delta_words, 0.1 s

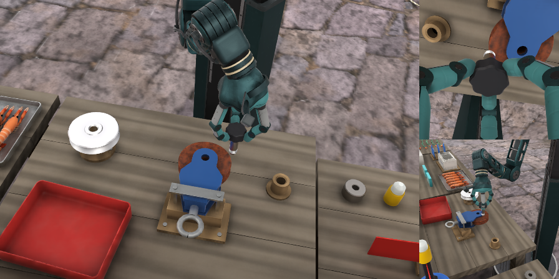R 96 633 617, 0 100 0, -88 0 48, 35, tips 0 -25 152, 22 13 151, -23 13 152. Base. Camera 823, 5 73 68, 100 -6 0

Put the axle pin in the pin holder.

R right 52 down 10 near 3 tipaway 0 close 15t500531483i463479473m539477470 B500500500
